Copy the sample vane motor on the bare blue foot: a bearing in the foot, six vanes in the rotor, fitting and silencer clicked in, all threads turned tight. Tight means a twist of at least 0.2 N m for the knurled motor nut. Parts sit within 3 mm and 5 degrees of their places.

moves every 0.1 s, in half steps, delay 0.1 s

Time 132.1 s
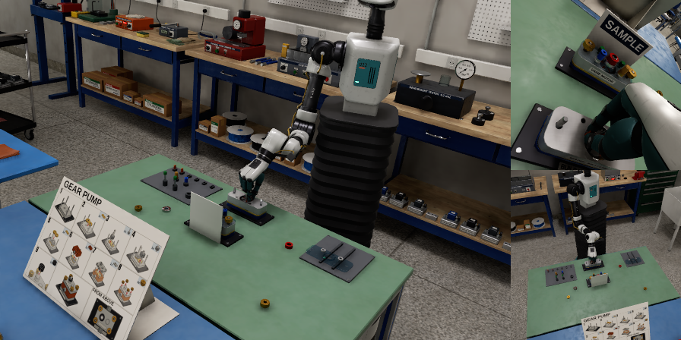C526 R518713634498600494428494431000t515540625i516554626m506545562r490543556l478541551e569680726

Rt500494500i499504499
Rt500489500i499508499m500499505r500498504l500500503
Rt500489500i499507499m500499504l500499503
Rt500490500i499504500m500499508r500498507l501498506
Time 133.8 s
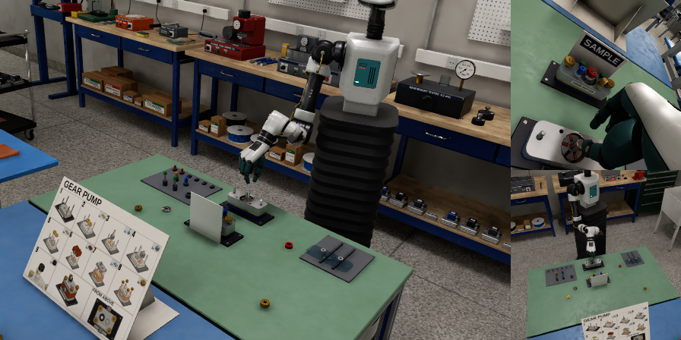C526 R515694637497600494423494436007t515531625i515562625m507544574r490540566l479539559e565679723

R400474597503552498500
R397488599502554499500
R395494601502556499500
R397500599502554499500
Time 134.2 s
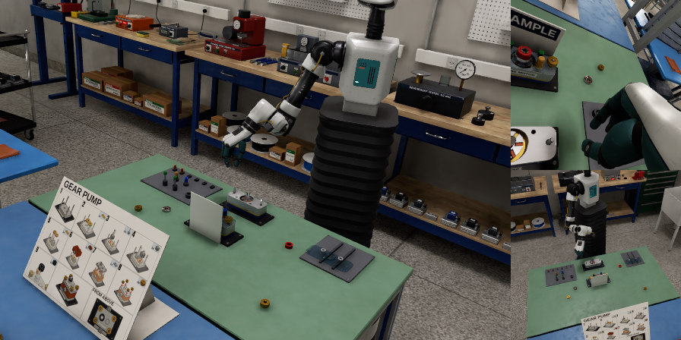C526 R496690655497600497406496466007t515531625i515562625m507544574r490540566l479539559e547675734

R397506599502554499500
R397512599502554499500
R399518598502556499500
R400526597502556499500
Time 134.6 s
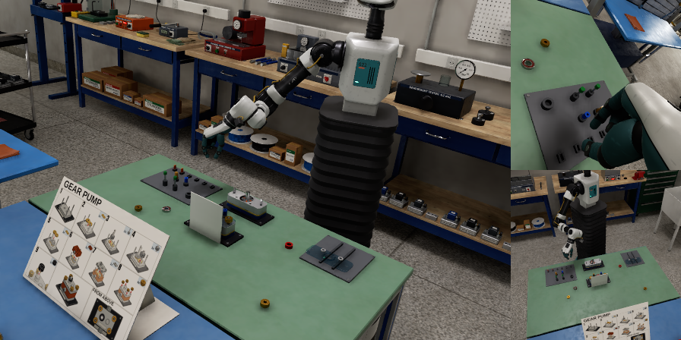C526 R475692674498600498400498501007t515531625i515562625m507544574r490540566l479539559e527662749

R401534594502554499500
R407544589500552497500
R412556583500552497500
R429564568500548500500
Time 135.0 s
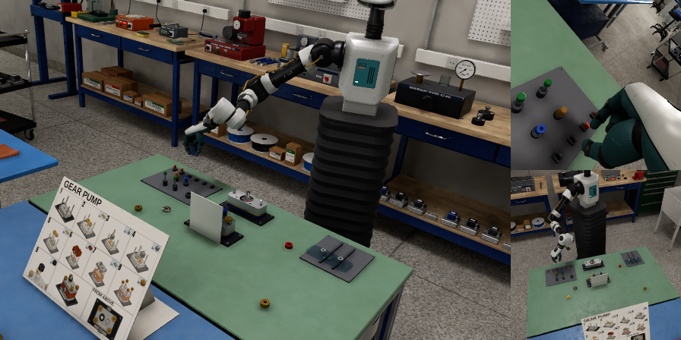C526 R457700692499600500407500536007t515531625i515562625m507544574r490540566l479539559e517650757

R451568549500540500500
R472564529500530500500
R488558514500522500500
R498542504501512502500
